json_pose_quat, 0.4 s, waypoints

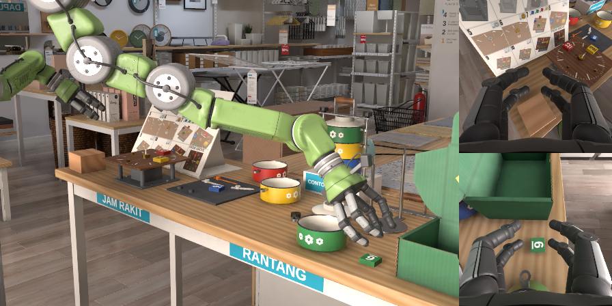R 302 -840 69, -11 -70 -71, -99 16 0, 45, tips 18 -30 147, 18 30 146, -18 30 146, -18 -30 146. L 561 203 196, 53 -58 -62, -74 -67 0, 21, tips 18 18 147, 18 -18 147, -18 -18 147, -18 18 147. Base. Camera -736 -1157 462, 82 53 -22, 54 -84 0
{"right": {"position": [0.302, -0.840, 0.069], "rotation": [0.290, 0.600, -0.703, 0.248], "gripper": 0.045, "thumb": [0.018, -0.030, 0.147], "index": [0.018, 0.030, 0.146], "middle": [-0.018, 0.030, 0.146], "ring": [-0.018, -0.030, 0.146]}, "left": {"position": [0.561, 0.203, 0.196], "rotation": [0.178, 0.822, -0.365, 0.399], "gripper": 0.021, "thumb": [0.018, 0.018, 0.147], "index": [0.018, -0.018, 0.147], "middle": [-0.018, -0.018, 0.147], "ring": [-0.018, 0.018, 0.147]}, "base": [0.000, 0.000, 0.000]}

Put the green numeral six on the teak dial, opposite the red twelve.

{"right": {"position": [0.300, -0.839, 0.068], "rotation": [0.292, 0.602, -0.701, 0.248], "gripper": 0.044, "thumb": [0.018, -0.031, 0.147], "index": [0.018, 0.030, 0.147]}, "left": {"position": [0.558, 0.204, 0.197], "rotation": [0.179, 0.822, -0.365, 0.400], "thumb": [0.019, 0.018, 0.146], "index": [0.018, -0.019, 0.146], "middle": [-0.018, -0.019, 0.146], "ring": [-0.018, 0.018, 0.146]}, "base": [0.001, -0.001, 0.000]}
